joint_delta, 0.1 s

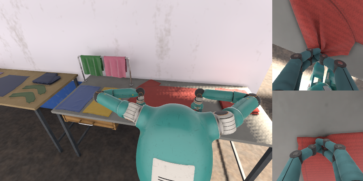R joints 90 67 -71 123 83 -83 -13, 412 -173 823, 1 0 -100, 0 100 0, 0, tips 0 2 140, 12 3 144, -12 -1 142. L joints 60 85 -42 140 -91 89 4, 310 260 838, -10 -1 -100, 40 -92 -3, 0, tips 0 0 140, 12 0 143, -12 -1 143. Torso joints 413. Base. Camera -534 40 1683, 80 23 -55, 24 -97 -6

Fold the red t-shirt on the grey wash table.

R510504509496516491494500t500514491i500485492m500490495 L525507522480555516466500t500485491i500511494m500513494 B500500500
